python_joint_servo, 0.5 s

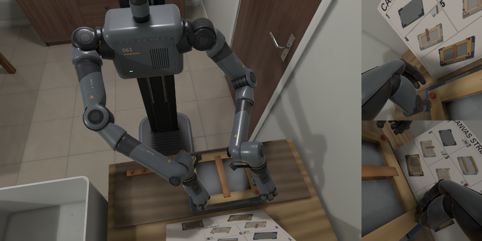R joints 69 10 -78 54 -136 43 -143, 605 149 70, 11 -9 -99, 82 57 4, 6, tips 16 35 124, 24 56 126, 6 59 124, -13 51 121. L joints 12 44 -21 94 13 -67 45, 596 407 96, -4 15 -99, -94 -34 -1, 35, tips 16 -21 123, 26 -72 124, 6 -73 124, -15 -73 121. Torso joints 684. Base. Camera 808 78 1065, -52 3 -85, 10 99 -3
right.servo_j([1.205, 0.180, -1.360, 0.938, -2.381, 0.756, -2.500])
right.gripper.move(0.006)
right.move_thumb(0.016, 0.035, 0.124)
right.move_index(0.024, 0.056, 0.126)
right.move_middle(0.006, 0.059, 0.124)
right.move_ring(-0.013, 0.051, 0.121)
left.servo_j([0.208, 0.763, -0.364, 1.634, 0.222, -1.169, 0.781])
left.gripper.move(0.035)
left.move_thumb(0.016, -0.021, 0.123)
left.move_index(0.026, -0.072, 0.124)
left.move_middle(0.006, -0.073, 0.124)
left.move_ring(-0.015, -0.073, 0.121)
torso.move(0.684)
base.move(0.000, 0.000, 0.000)

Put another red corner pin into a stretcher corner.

right.servo_j([1.195, 0.166, -1.360, 0.904, -2.368, 0.734, -2.520])
right.gripper.move(0.000)
right.move_thumb(0.018, 0.044, 0.121)
right.move_index(0.023, 0.048, 0.123)
right.move_middle(0.006, 0.057, 0.124)
left.servo_j([0.209, 0.762, -0.364, 1.632, 0.222, -1.168, 0.781])
left.move_thumb(0.017, -0.020, 0.123)
left.move_index(0.025, -0.072, 0.124)
